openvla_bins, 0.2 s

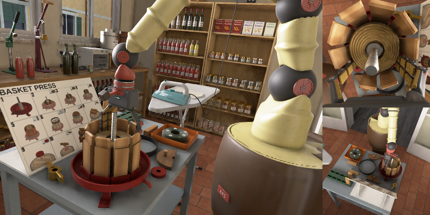R -139 108 724, -11 95 28, -85 -24 48, 123. Base. Camera 460, 11 -95 -29

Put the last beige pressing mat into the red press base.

128 128 128 128 128 128 255 128 128 128
